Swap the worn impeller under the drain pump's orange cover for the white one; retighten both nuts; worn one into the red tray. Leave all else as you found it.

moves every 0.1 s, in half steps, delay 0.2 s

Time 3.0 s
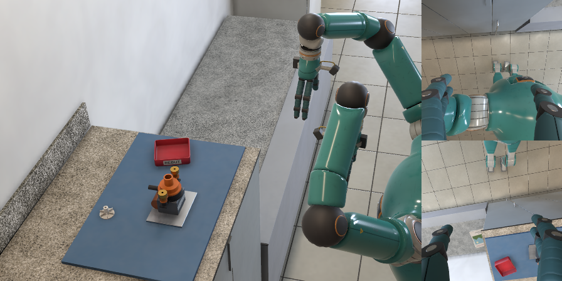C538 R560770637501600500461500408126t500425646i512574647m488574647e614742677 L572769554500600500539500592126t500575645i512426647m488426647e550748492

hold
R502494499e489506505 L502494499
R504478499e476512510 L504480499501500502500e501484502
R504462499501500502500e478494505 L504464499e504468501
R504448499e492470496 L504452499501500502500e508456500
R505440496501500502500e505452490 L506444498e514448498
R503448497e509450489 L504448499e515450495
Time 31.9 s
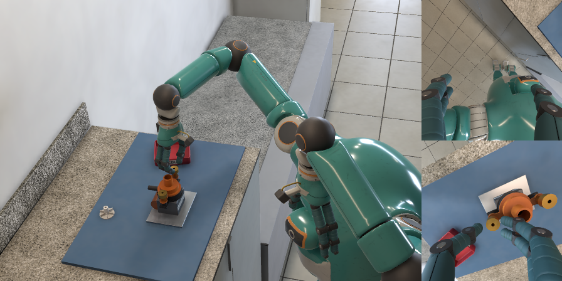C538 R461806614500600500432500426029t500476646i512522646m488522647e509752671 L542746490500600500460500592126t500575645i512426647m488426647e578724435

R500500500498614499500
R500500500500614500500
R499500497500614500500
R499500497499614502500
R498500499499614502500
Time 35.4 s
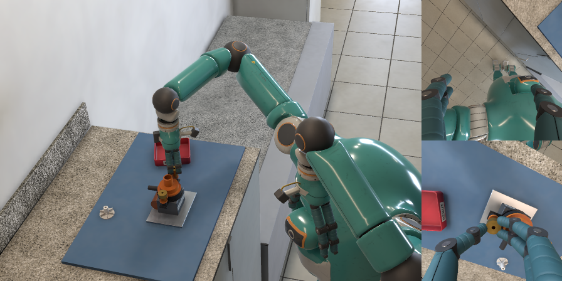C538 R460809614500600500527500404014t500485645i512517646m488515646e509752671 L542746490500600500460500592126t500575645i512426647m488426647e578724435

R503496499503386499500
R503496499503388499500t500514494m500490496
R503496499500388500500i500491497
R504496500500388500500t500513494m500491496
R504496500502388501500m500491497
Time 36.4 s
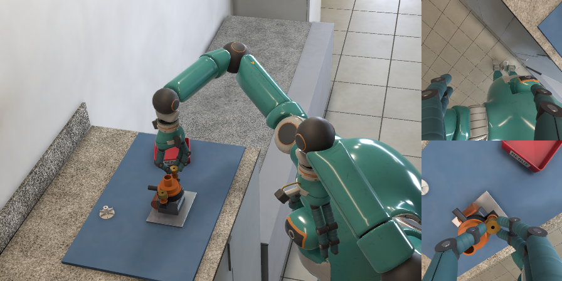C538 R461808613500600500575500567015t500484645i512516646m488515646e508753671 L542746490500600500460500592126t500575645i512426647m488426647e578724435

R501496503
Rt500511496i500493498m500493498
R501494503t500504499i500498499m500498499
R501492503501508498500t500499500i500501500m500501500
R501486503501548498500t500498500i500502500m500502500
R501482503500590500500t500497499i500504500m500503500
R501490503500610500500t500496500i500505500m500505500
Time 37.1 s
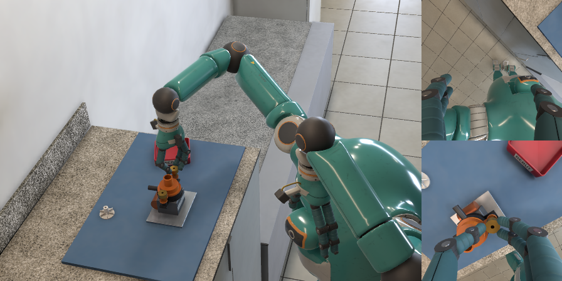C538 R461807614500600500576500565018t500482646i512517646m488516646e508753671 L542746490500600500460500592126t500575645i512426647m488426647e578724435

R499496502498612499500t500496500i500503500m500505500
R499500502498612499500t500497500i500502500m500504500
R499500502500614500500
R502500501500614500500
R502500501500614500500
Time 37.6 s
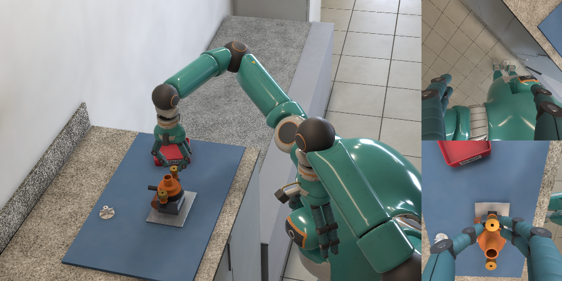C538 R461805614500600500595500470027t500477645i512522646m488521646e509752671 L542746490500600500460500592126t500575645i512426647m488426647e578724435

R502500501498614499500
R502500501498612499500
R502500501500612500500
R503500499500614500500
R501500498500614500500
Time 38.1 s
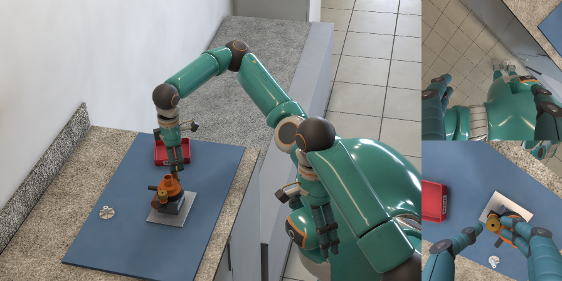C538 R461805615500600500531500405028t500477645i512522646m488522646e509752671 L542746490500600500460500592126t500575645i512426647m488426647e578724435

R501500498497614501500
R501500498497614501500
R503500499500614500500
R501500498500612500500
R500500500498612499500
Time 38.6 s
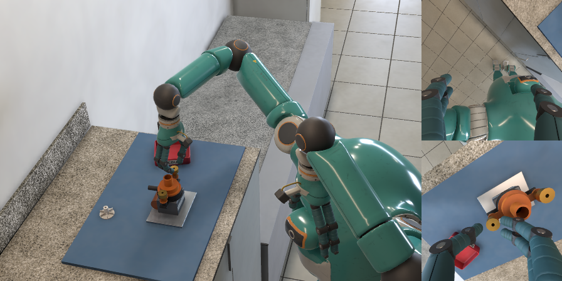C538 R461806614500600500432499426028t500477645i512522646m488522646e510751671 L542746490500600500460500592126t500575645i512426647m488426647e578724435

R500500500498614499500
R501500498498614499500
R499500497500614500500
R499500497500614500500
R498500499500612500500
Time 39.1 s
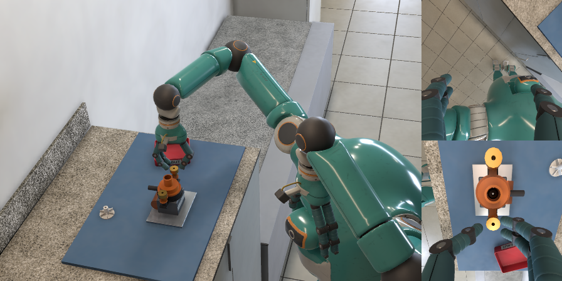C538 R462806614500600500405500532028t500477645i512522646m488522646e509752671 L542746490500600500460500592126t500575645i512426647m488426647e578724435

R498500499498612499500
R498504499497614501500
R498508499500606500500
R500508500500566500500
R500504500500524500500
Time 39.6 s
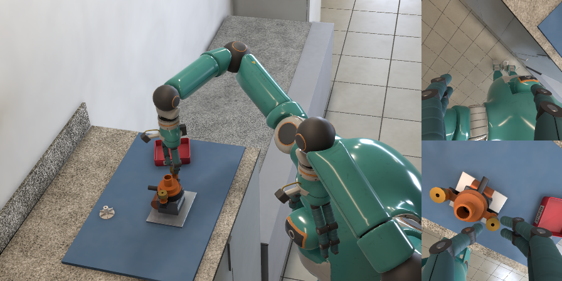C538 R461806614500600500481500598028t500477645i512522646m488522646e509752671 L542746490500600500460500592126t500575645i512426647m488426647e578724435

hold
R500500500500500500500
Rt500504500i500497500m500496500
R500506500i500496500m500495500
R500510500500498500500t500505500
R500508500500490500500t500505500i500496500m500495500
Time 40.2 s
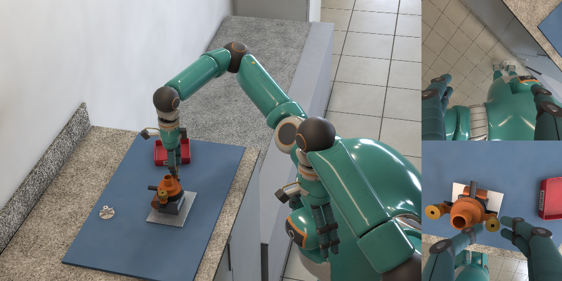C538 R461807614500600500501500600027t500477645i512522646m488522646e508753671 L542746490500600500460500592126t500575645i512426647m488426647e578724435

R500502500500476500500i500496500
R502500501500442500500t500505498i500497499m500496499
R502502501502408501500t500516493i500489496m500488495
R502502501502392501500t500524487i500482492m500482491
R501500503500388500500t500521489i500484493m500484493
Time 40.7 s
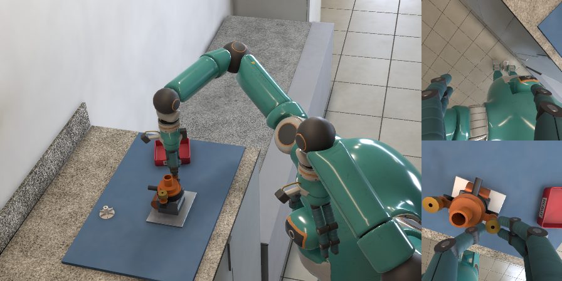C538 R461808614500600500478500598018t500482646i512518646m488516647e509753671 L542746490500600500460500592126t500575645i512426647m488426647e578724435

R501498503500388500500t500520491i500484494
R499498502502388501500t500521491i500483494m500484494
R499498502502388501500t500522490
R499498502500388500500i500483493
R499498502500388500500t500520490i500483493
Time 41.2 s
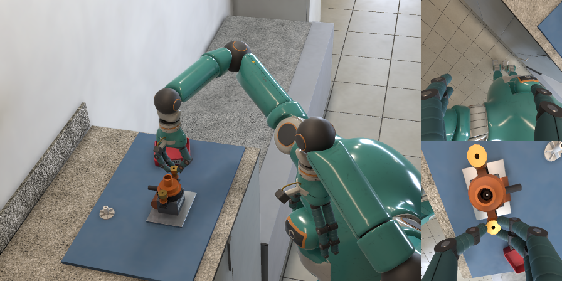C538 R462809614500600500405500532014t500484644i512516646m488515646e509752671 L542746490500600500460500592126t500575645i512426647m488426647e578724435

R500500500500388500500t500518492i500484494m500484494
R500500500502388501500t500517492i500485494m500485494
R499500502502388501500m500486494
R499498502503388499500t500516493m500486495
R501498498501388498500i500486495
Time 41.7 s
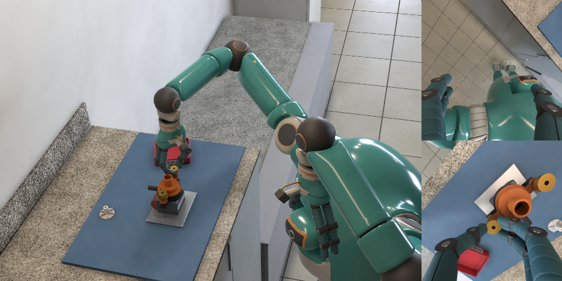C538 R461808614500600500424500435014t500485644i512517646m488515646e510751671 L542746490500600500460500592126t500575645i512426647m488426647e578724435

R500500500500388500500
R500500500500388500500t500515493m500487495
R500498500502388501500i500486495
R498498499502390501500t500515494
R501500498502390501500i500487495
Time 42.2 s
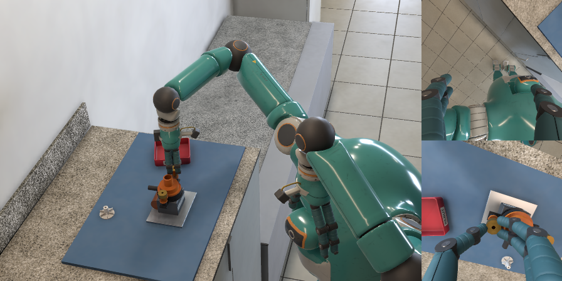C538 R461808615500600500508500400014t500485644i512517646m488515646e510752671 L542746490500600500460500592126t500575645i512426647m488426647e578724435

R501500498500388500500
R500498500501388498500
R501498498503388499500t500514494i500488495m500489496
R501498498502388501500
R501498498500388500500
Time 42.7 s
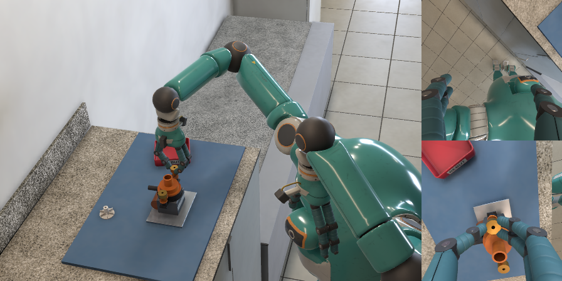C538 R461808614500600500594500465014t500484645i512516646m488515646e509753671 L542746490500600500460500592126t500575645i512426647m488426647e578724435

R503498499500388500500
R502500501502396501500
R500500500502436501500
R500500500500476500500
hold
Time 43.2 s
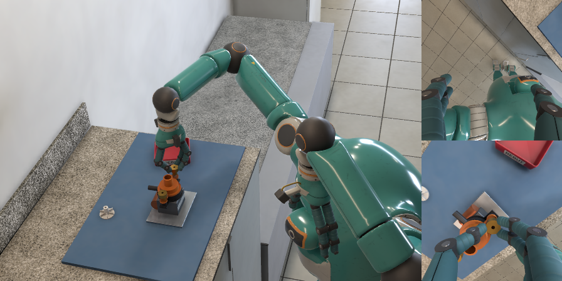C538 R461808614500600500578500562014t500484645i512516646m488515646e508753671 L542746490500600500460500592126t500575645i512426647m488426647e578724435

hold
R502482501
R496468503500506500500
R476468510500536500500e486512497
R455482518501568498500e473522492
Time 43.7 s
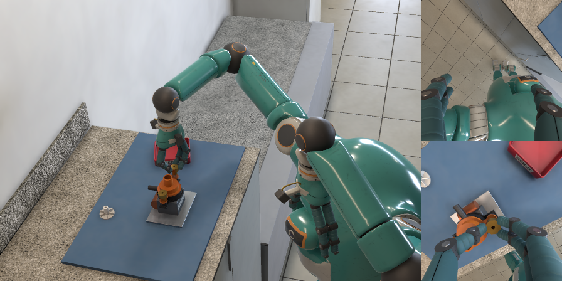C538 R461806614500600500571500570015t500484645i512516646m488515646e508753671 L542746490500600500460500592126t500575645i512426647m488426647e578724435

R438496525500592500500e464532487
R429508529498602499500e466536488
R430522530498606499500e465536485
R434530527500606500500e467530486
R441548524502606501500
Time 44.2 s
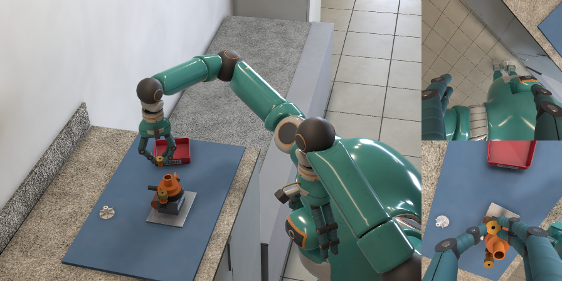C538 R448803619501600500599500513014t500484645i512516646m488515646e502759669 L542746490500600500460500592126t500575645i512426647m488426647e578724435

R448556519502608501500
R462566515500608500500
R471570511500604500500
R482568508500596500500
R491560504499582502500
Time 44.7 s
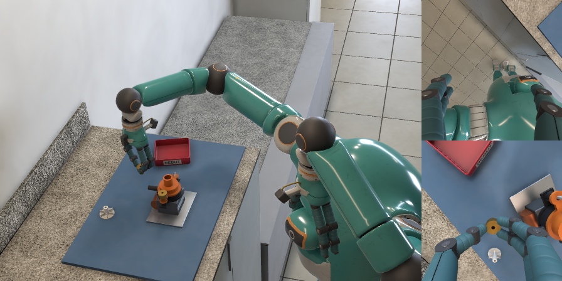C538 R433816625501600500565499424014t500484645i512516646m488515646e495768665 L542746490500600500460500592126t500575645i512426647m488426647e578724435

R496544503501554503500
R500530500502526501500
R500514500500510500500
hold
hold
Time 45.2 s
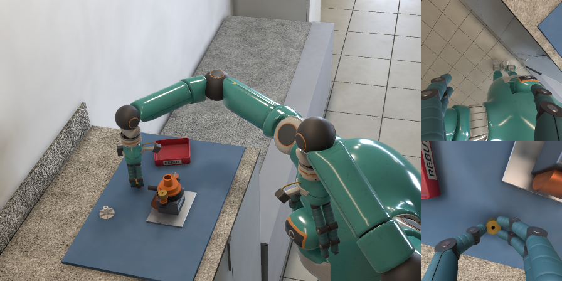C538 R430830626500600500509500400014t500484645i512516646m488515646e494773665 L542746490500600500460500592126t500575645i512426647m488426647e577724435

R500504500t500511496i500491497m500492497
Rt500504499i500497499m500497499
Rt500499500i500501500m500501500
Rt500498500i500502500m500502500
Rt500497500i500503500m500503500
Rt500496500i500504500m500505500
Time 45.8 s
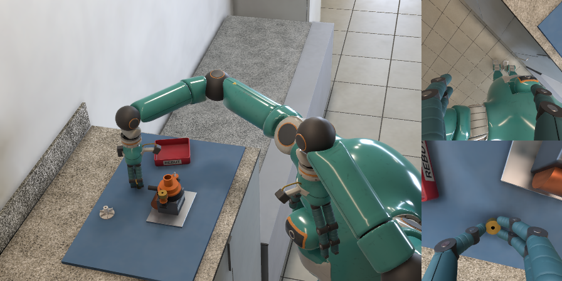C538 R430830626500600500507500400017t500482645i512517646m488516646e494773665 L542746490500600500460500592126t500575645i512426647m488426647e577725435

Rt500494500i500506501m500507501
Ri500504501
hold
Rt500499500
R500496500
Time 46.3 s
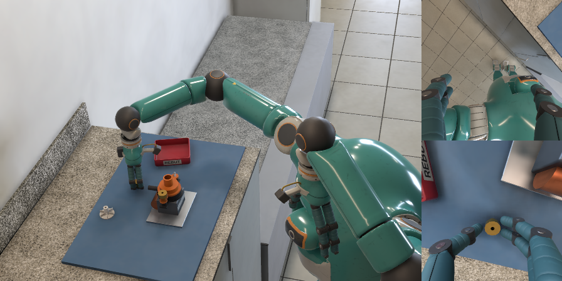C538 R430831626500600500507500400030t500476645i512523647m488523647e494773665 L542746490500600500460500592126t500575645i512426647m488426647e577724435

R500482500
R501466498500508500500
R502448497500538500500
R505432491500568500500
R514424478498590499500e498474495
R522424464498600499500e494472490
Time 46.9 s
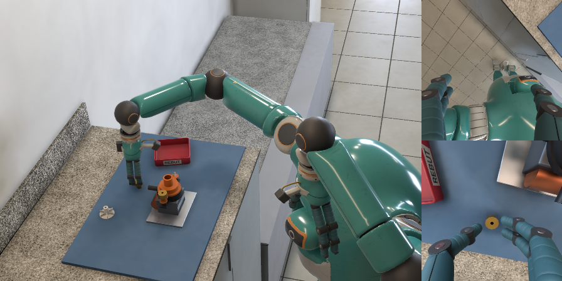C538 R431824626500600500495500400031t500475645i512523647m488523647e494771665 L542746490500600500460500592126t500575645i512426647m488426647e577724435

R531430453500604500500
R537442443500604500500e490474485
R540458433498604499500e493462484
R542466430498602499500e492458482
R545476429498600499500e488470480
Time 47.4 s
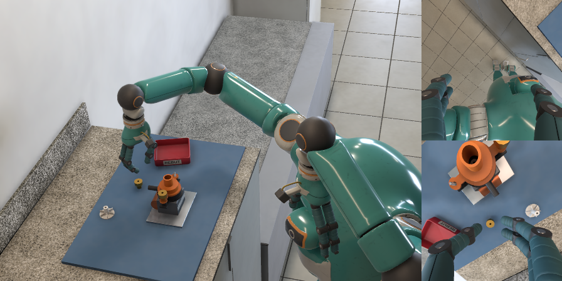C538 R437805615499600501419500442031t500475645i512523647m488523647e492764663 L542746490500600500460500592126t500575645i512426647m488426647e578724435

R546484430498600499500e487476479
R543492432498594499500e486486480
R539500439498584499500e482494479
R529504452498566499500
R519506467498546499500
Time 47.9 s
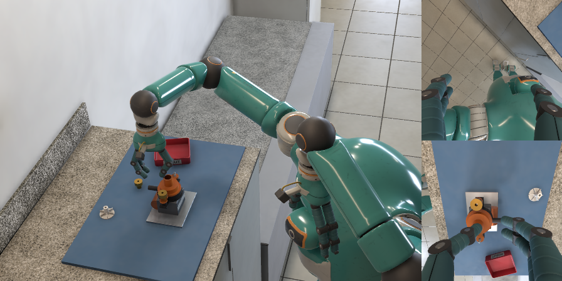C538 R448799598500600501402499521031t500475645i512523647m488523647e489757657 L542746490500600500460500592126t500575645i512426647m488426647e578724435

R510504483498524499500
hold
R500500500500502500500
hold
hold
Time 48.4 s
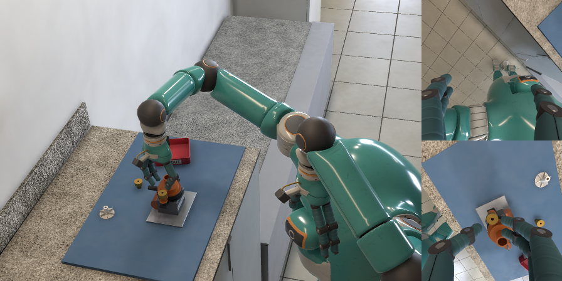C538 R454800589500600500421500561031t500475645i512523647m488523647e487757654 L542746490500600500460500592126t500575645i512426647m488426647e578724435

R500514500500542500500t500501500m500499500
R500528500500576500500
R500532500500562500500
R500530500500530500500
R500526500500510500500
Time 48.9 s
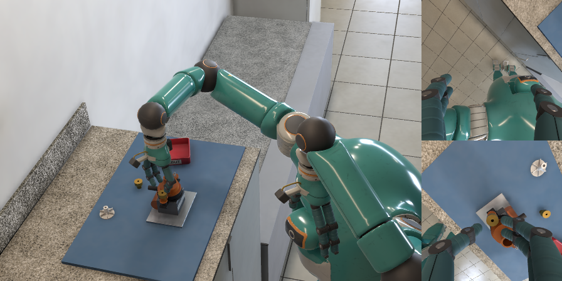C538 R454802589500600500435500576030t500476645i512523647m488523647e487757654 L542746490500600500460500592126t500575645i512426647m488426647e578724435

R500522500
R500514500
hold
hold
hold
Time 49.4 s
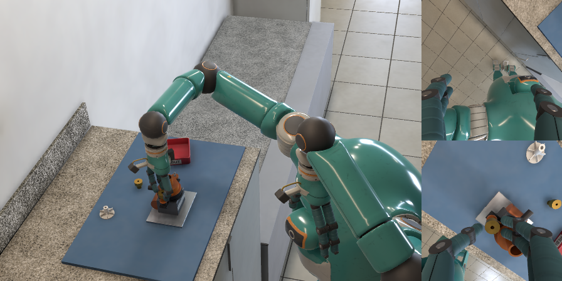C538 R454809589500600500453500588029t500476645i512523647m488523647e487759655 L542746490500600500460500592126t500575645i512426647m488426647e578724435

Rt500504500i500495500m500495500
R501498498
Rt500504500i500495500m500495500
Rt500504500i500495500m500495500
Rt500501500i500499500m500499500
Rt500511496i500491497m500491497
Rt500521490i500483493m500483492
Rt500524488i500481491m500480491
R500500500500492500500t500521490i500483493m500482493
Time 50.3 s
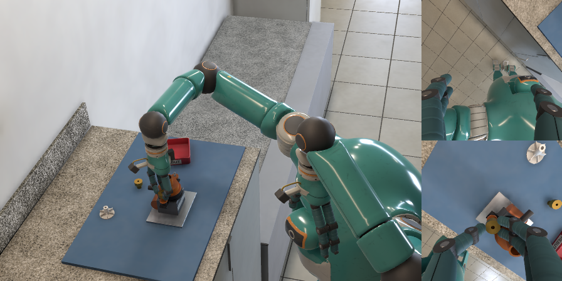C538 R454809589500600500453500588017t500482645i512517647m488517647e487759655 L542746490500600500460500592126t500575645i512426647m488426647e578724435

R500498500499478502500t500521490i500482493m500482493
R500498500500452500500
R500498500500422500500
R500498500500404500500e502498501
R500498500500398500500
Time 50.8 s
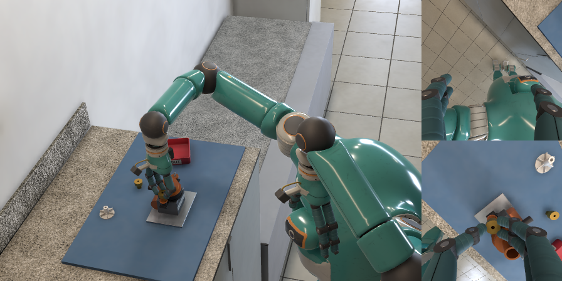C538 R454809589500600500432500573015t500483644i512516646m488516646e487759655 L542746490500600500460500592126t500575645i512426647m488426647e578724435

R500498500500396500500
R500498500500396500500
R500498500500396500500t500520491i500483493m500483493
R500498500502396501500
R500498500502396501500
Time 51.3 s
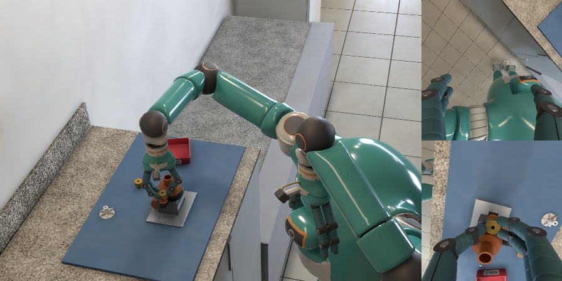C538 R454809589500600500401500487015t500483644i512516646m488516646e487760656 L542746490500600500460500592126t500575645i512426647m488426647e578724435

R498498499500396500500e500498500
R498498499500396500500
R500498500500396500500
R500498500500396500500i500484494m500484494
R498498499502396501500t500519492
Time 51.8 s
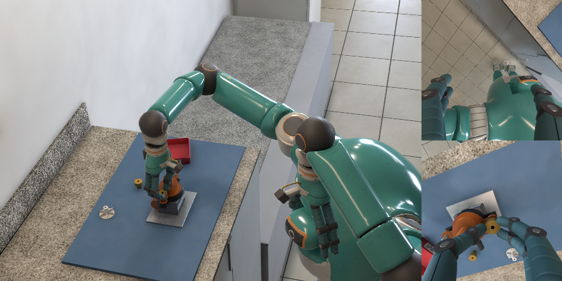C538 R454809590500600500454500411016t500483644i512516646m488515646e487761656 L542746490500600500460500592126t500575645i512426647m488426647e578725435

R501498498502398501500
R501498498500398500500m500485494
R500500500500396500500t500517493i500486495m500487495e500500500
R500498500500396500500t500518492i500486494m500486494
R501498498502396501500
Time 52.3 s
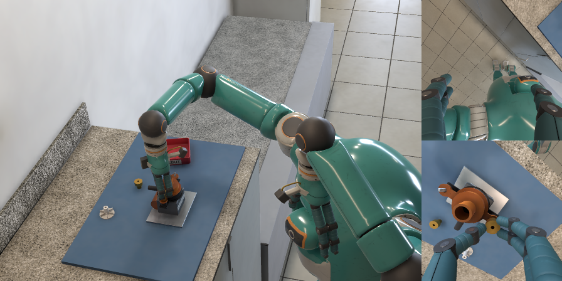C538 R453809589500600500547500412016t500483645i512516646m488515646e486763655 L542746490500600500460500592126t500575645i512426647m488426647e578724435

R499500497502396501500t500517493
R500498500500396500500m500487495
R500498500500396500500t500515494i500488496m500489496e500500500
R500498500500396500500t500512496i500490497m500491497
R501498498500398500500
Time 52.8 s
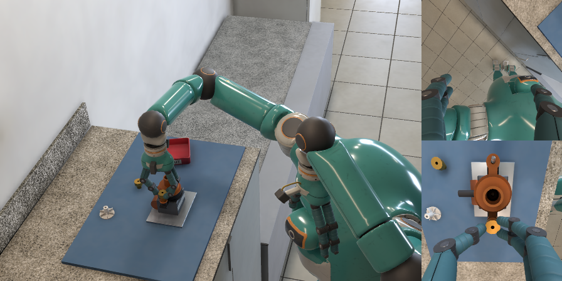C538 R453809589500600500599500488016t500483645i512516646m488515646e485764655 L542746490500600500460500592126t500575645i512426647m488426647e577724435

R500500500500420500500i500490496
R500500500500460500500t500512495
Rt500511496i500491497m500492497
hold
Rt500510496
